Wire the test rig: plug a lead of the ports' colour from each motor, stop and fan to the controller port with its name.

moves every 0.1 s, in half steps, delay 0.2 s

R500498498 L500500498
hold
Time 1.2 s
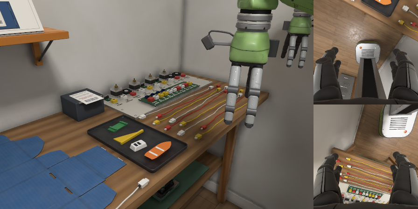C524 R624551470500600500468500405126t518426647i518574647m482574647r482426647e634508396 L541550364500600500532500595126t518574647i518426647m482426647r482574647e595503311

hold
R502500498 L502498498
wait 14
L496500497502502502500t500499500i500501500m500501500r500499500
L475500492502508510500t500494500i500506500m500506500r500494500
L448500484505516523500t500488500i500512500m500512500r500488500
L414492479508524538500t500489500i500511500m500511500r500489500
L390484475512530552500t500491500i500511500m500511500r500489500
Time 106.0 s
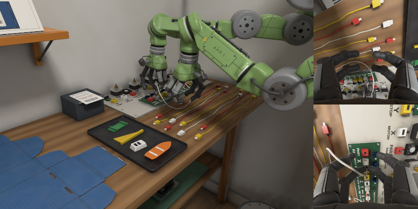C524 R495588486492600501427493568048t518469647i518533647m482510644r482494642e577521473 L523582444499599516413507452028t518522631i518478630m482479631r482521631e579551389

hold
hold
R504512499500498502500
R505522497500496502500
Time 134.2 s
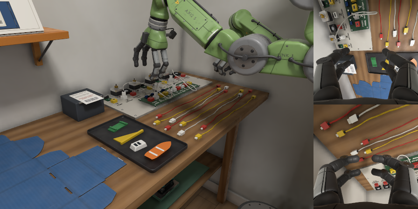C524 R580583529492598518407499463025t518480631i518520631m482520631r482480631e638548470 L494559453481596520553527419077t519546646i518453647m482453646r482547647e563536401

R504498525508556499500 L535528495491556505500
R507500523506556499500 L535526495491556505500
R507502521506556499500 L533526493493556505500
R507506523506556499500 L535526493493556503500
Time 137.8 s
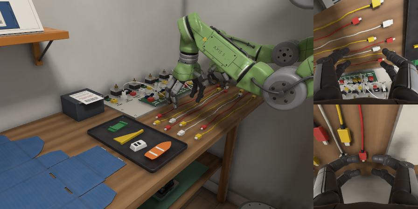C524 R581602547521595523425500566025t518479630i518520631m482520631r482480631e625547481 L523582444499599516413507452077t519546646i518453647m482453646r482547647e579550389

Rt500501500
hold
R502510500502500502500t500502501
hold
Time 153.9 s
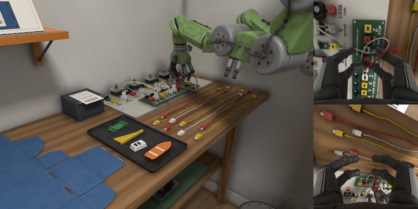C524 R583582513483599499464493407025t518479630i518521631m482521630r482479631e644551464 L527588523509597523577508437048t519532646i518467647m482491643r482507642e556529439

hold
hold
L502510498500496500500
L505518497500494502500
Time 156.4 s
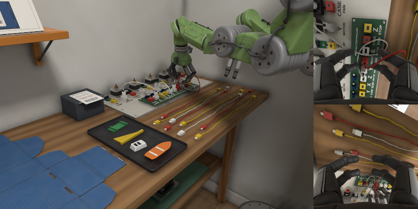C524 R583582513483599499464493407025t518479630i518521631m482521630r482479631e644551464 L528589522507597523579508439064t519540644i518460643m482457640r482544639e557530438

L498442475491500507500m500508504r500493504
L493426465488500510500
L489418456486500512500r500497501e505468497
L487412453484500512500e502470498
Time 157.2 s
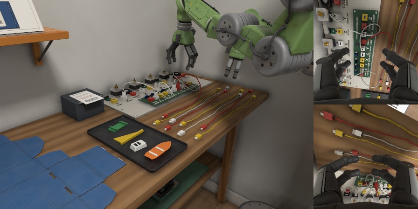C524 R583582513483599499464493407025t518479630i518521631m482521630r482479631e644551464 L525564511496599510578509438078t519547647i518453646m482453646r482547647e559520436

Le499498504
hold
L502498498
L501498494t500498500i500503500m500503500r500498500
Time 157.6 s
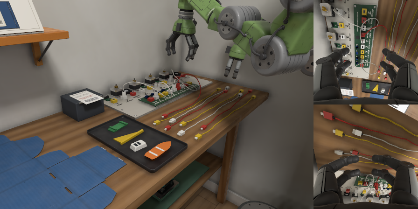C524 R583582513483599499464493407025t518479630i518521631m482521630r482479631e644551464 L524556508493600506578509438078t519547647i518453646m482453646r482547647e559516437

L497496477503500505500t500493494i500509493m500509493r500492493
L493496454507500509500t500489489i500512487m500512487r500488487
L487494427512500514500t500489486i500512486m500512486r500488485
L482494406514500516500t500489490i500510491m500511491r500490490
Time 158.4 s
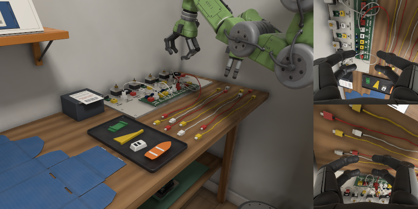C524 R583582512483599499464493407025t518479630i518521631m482521630r482479631e644551464 L519555487480597516575525439039t519528631i518474631m482474631r482526631e565530415

L469566426476498500500t500493500m500502500
L468566428474500500500t500496498i500504498m500504498r500496498
L471564427472500500500t500491495i500514493m500514493r500487493
L469564426474498500500t500498500i500499500m500500501r500500501
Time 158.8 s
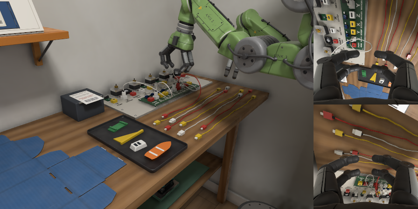C524 R583583513483599499464493407025t518479630i518521631m482521630r482479631e644551464 L512568470479598502576518437027t519522631i518480631m482479631r482520631e566536409

L472570431476498498500t500496499i500505498m500505498r500494498
L475574440478498499500t500503502i500493503m500493503r500506503
L479576452482500499500t500502502r500505502
L485572465488500500500
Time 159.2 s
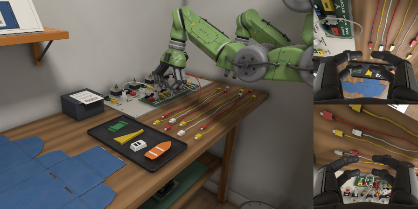C524 R583582512483599499464493407025t518479630i518521631m482521630r482479631e644551464 L506582455480597484576505435016t519517629i518486628m482486628r482514628e565542407

L493552479494500501500
L499528492
hold
hold
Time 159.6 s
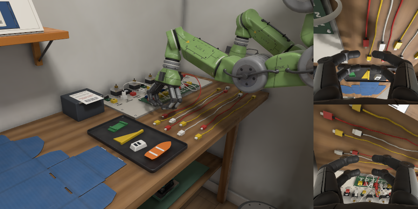C524 R582582513483599499464493407025t518479630i518521631m482521630r482479631e644551464 L503595449480595476576500435024t519520631i518480630m482480630r482520631e565547406

hold
hold
L500516502500498500500e497494504
L497532504500496500500
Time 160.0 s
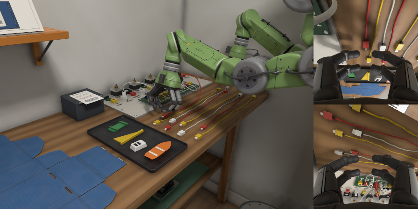C524 R583582512483599499464493407025t518479630i518521631m482521630r482479631e644551464 L503596449480595477576500435024t519520631i518480630m482480630r482520631e565547406

L498532502
L500524500
L500514502
L495506505
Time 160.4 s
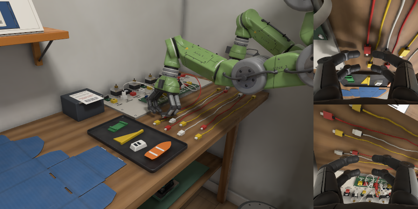C524 R583582513483599499464493407025t518479630i518521631m482521630r482479631e644551464 L502602449481595476577500437024t519520631i518480630m482480630r482520631e565547406

L493502505
L493504503
L496506501
L500506498
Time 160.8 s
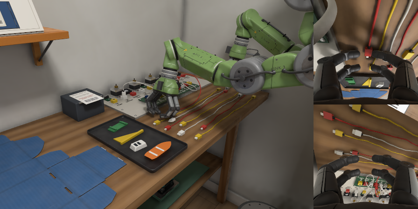C524 R583582513483599499464493407025t518479630i518521631m482521630r482479631e644551464 L501603451481595476577500437024t519520631i518480630m482480630r482520631e564547408

hold
L502502498
Lt499501500i500500501
hold
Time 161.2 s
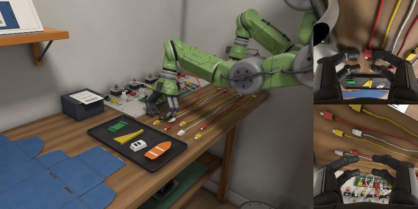C524 R583582512483599499464493407025t518479630i518521631m482521630r482479631e644551464 L501604451480595476577500437023t519519630i518480630m482480630r482520631e564548408

Lt500502501
Lt500496501i500504501m500505500r500495500
Li500504501
Lt500496500i500505500r500495500
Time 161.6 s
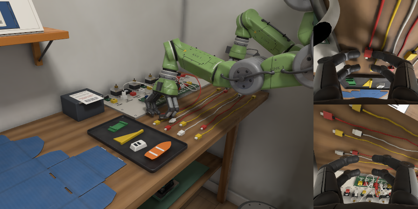C524 R583582513483599499464493407025t518479630i518521631m482521630r482479631e644551464 L501603451480595476577500436022t518519630i518481630m482481630r482519631e564548408

Lt500497500i500505500m500505500r500495500
Li500505500m500505500r500495500
Lt500502500i500500501m500505500r500495500
Lm500505500r500495500
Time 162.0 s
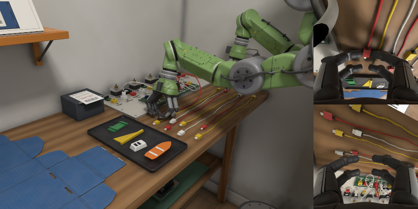C524 R583582512483599499464493407025t518479630i518521631m482521630r482479631e644551464 L501604451480595476577500436013t518515630i518486630m482487630r482513631e564548408

Lm500505500r500495500
Lm500505501r500495500
Lm500505500r500495500
Lm500505500r500495500
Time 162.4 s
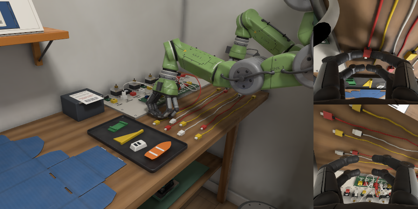C524 R583582513483599499464493407025t518479630i518521631m482521630r482479631e644551464 L501604451480595476577500436014t518517630i518487630m482493631r482507631e564548408

Lm500506499r500494499
Lt500497500i500502499m500504497r500496497
Lt500494499i500507497m500508494r500492494
Lt500491497i500511495m500512491r500487491
Li500511494m500513491r500487491
Lt500493497
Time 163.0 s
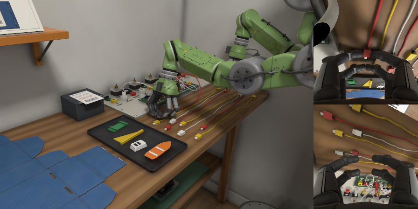C524 R583582512483599499464493407025t518479630i518521631m482521630r482479631e644551464 L501604451480595476577500436011t518515630i518487630m482494631r482506631e564548408

Li500512494
Lr500487492
hold
L500500498
Rt500501506i500492503m500492503r500508503
hold
Rt501501505i500492503m500492503r500508503
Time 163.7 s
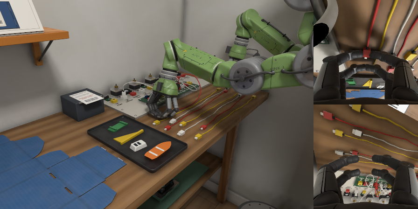C524 R583582513483599499464493407025t518479631i518521631m482521631r482479631e644551464 L501604451480595476577500436010t518514630i518488630m482494631r482505631e564548408

Rt501500503i500495503m500493503r500509502
Ri500498504m500496504r500507503
Rt500499502i500501504m500499504r500504503
Rt500499502i500503505m500503505r500500504
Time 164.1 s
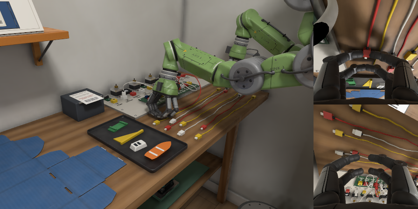C524 R583582513483599499464493407016t519480637i518512635m482512635r482488635e644551464 L501604451480595476577500436010t518514630i518488630m482494631r482505631e564548408

Ri500504505m500504505r500497505
Ri500505505m500505505r500496505
Rt500499501i500506504m500505504r500495504
Rt500496503i500506504m500506504r500495504
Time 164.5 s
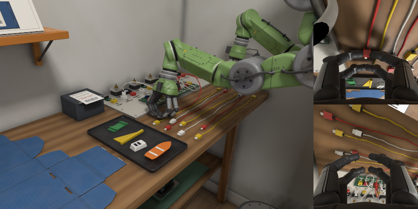C524 R583582513483599499464493407021t519479640i518516642m482515642r482489641e644551464 L501604451480595476577500436010t518514630i518488630m482494631r482505631e564548408

Rt500490506r500495504
hold
R496496497 L500496498
R484488496497500504500 L500486498
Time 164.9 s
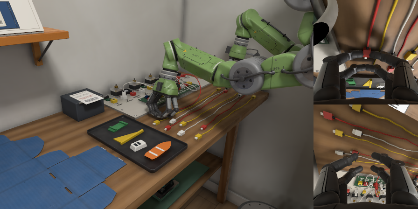C524 R583582513483599499464493407035t519471645i518522646m482521646r482483646e644551464 L501604451480595476577500436010t518514630i518488630m482494631r482505631e564548408

R471478492493498509500 L502464500502500498500t500495498i500508496m500510494r500490494
R457468487488498512500 L505434505510502498500t500497499i500505498m500507496r500493496
R451462487486500514500 L509414509519502495500
R448458486483500516500 L514404516528504492500i500506497m500508496r500492496e502472488
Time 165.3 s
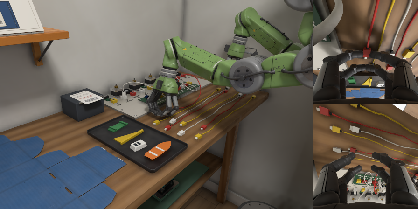C524 R578579511480598495465488407038t519469646i518523647m482521646r482482647e641548466 L501599451481596478577500436011t518514630i518488630m482494631r482505631e564545407

R446458486483500516500 L520408527534504491500t500495498i500507496m500509495r500491495e502488488
R445458488485500516500e472490526 L530426541542506488500t500494497i500508495m500510494r500490494e504498486
R447462488485500516500e470500526 L538452554549508485500i500510495m500511493r500489493e509512483
R446460486485498516500 L545474564553508486500t501493496i500511494m500512492r500488492
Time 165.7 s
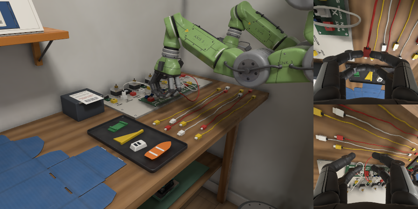C524 R566571508470594484467474409038t519469646i518523647m482521646r482482647e636544471 L504580456485599499575511435011t518514630i518488630m482494631r482506631e565542404

R448462486485498516500 L549490566553508486500i500512494m500513492r500487492
R450466486485500516500 L552502569553508484500
R456480485488500512500 L554512573555508484500
R466498485493500509500 L553518577555508486500
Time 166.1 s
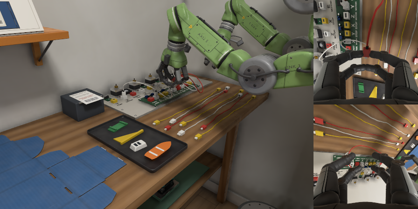C524 R554563506460588474471461412038t519469646i518523647m482521646r482482647e630542476 L514575471496593535574527438010t519514630i518488630m482494631r482505631e569547399

R478512485 L555526577555508486500
R488520486 L557530579555508486500
R494522489500500502500 L552530571548508487500
R495518491 L542524557540506490500
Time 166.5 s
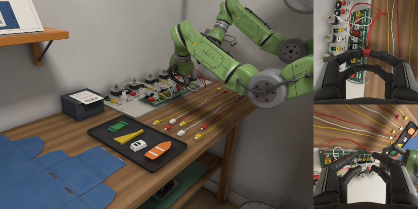C524 R547563503456584470473456415038t519469646i518523647m482521646r482482647e628544477 L526579488508574567574541446010t519514630i518488630m482494631r482505631e575556394

R497512493 L528516539527504494500
L513508518
L504502503504500499500t499494497i500510495m500512493r500488493
L502502498t499496498i500506496m500508495r500492495
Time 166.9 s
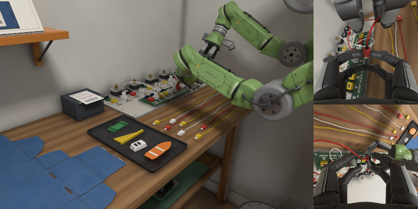C524 R546567501455584470474455415038t519469646i518523647m482521646r482482647e629546476 L533582499515555582575548454010t519514630i518488630m482494631r482505631e577560392

Lt500497498i501505497m500507496r500493496
hold
hold
R502500500
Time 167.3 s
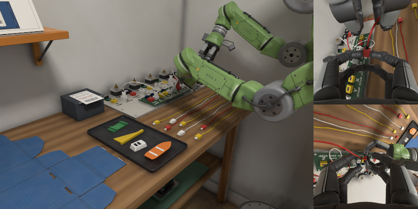C524 R546567501455584470474455415038t519469646i518523647m482521646r482482647e629546476 L533583499515554583575548455011t519514630i518487630m482494631r482506631e577560392

hold
hold
hold
R501508496497502504500e507498495 Le500486498
R499518494495504507500e513510492 Le500484500
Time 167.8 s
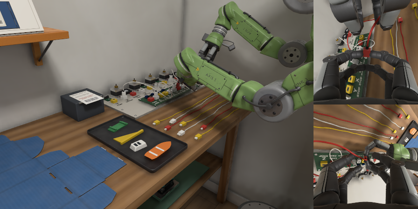C524 R546567501455584470474455415038t519469646i518523647m482521646r482482647e629546476 L533583499515554583575548455011t519514630i518488630m482494631r482506631e577560392

R497528491492504511500
R498534490492504511500
R494530489495502507500
R494526489497500504500
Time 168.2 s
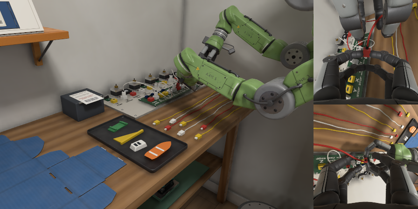C524 R545571500450580467474450417038t519469646i518523647m482521646r482482647e632550474 L533583499515554583575548454011t519514630i518488630m482494631r482506631e577558392

R493518491500500502500 L500498498
R495512491 Li501505497
Li501505497
Li501505498
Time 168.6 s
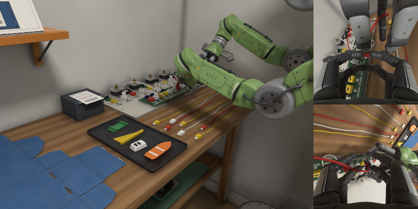C524 R544576498448578466475448418038t519469646i518523647m482521646r482482647e633552473 L533583499515554583575548454011t519514630i518488630m482494631r482506631e577558392

Li501505498
Li502505498
Rm500491500r500509500 Li502506497
Rm500481493r500519492 Li502506497
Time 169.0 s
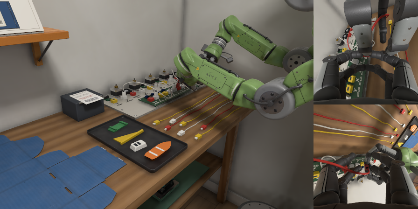C524 R544577498448578466475448418038t519469646i518523647m482521646r482482647e633552473 L533583499515554583575548454011t519514630i518487630m482494631r482506631e577558392

Rm500481493r500519492 Li502506497
Rm500482491r500516491 Li502506497
Rm500482490r500518489 Li502506498
Li502506498
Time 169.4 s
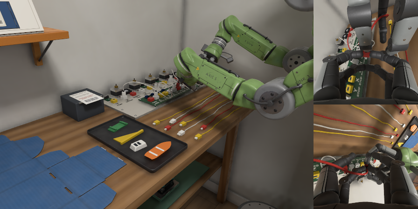C524 R544577498448578467475448418038t519469646i518523647m482511644r482494643e633552473 L533583499515554583575548454011t519514630i518487630m482494631r482506631e577558392

Rm500482491 Li502506498
Rr500517490 Li502506497
Li502506497
Rm500483491 Li502506497
Li502506497
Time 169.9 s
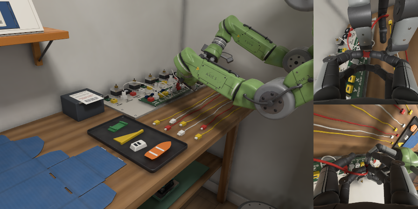C524 R544577498448578467475448418038t519469646i518523647m482510644r482494643e633552473 L533583499515554583575548454011t519514630i518487631m482494631r482506631e577558392

Li502506497
Li502506497
Li502506497
Li502506497
Li502506497
Lt500498499i501503498m500504498r500496498
Lt500499500i500501500m500501500r500499500
Lt500501500i500499500m500499500r500501500
Lt500502500i500499500m500499500r500501500
Lt500503499i500498499m500498499r500502499
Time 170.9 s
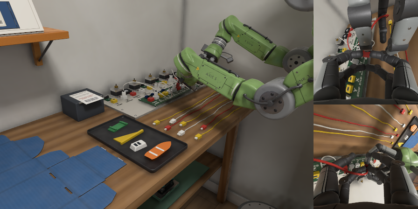C524 R544577498448578467475448418038t519469646i518523647m482510644r482494643e633552473 L533583499515554583575548454013t519515630i518486631m482493632r482507632e577558392

Lt500503500i500497500m500497500r500503500
Lt500507500i500492500m500489499r500511499
Li500492500m500487499r500513499
Lt500502500i500496500
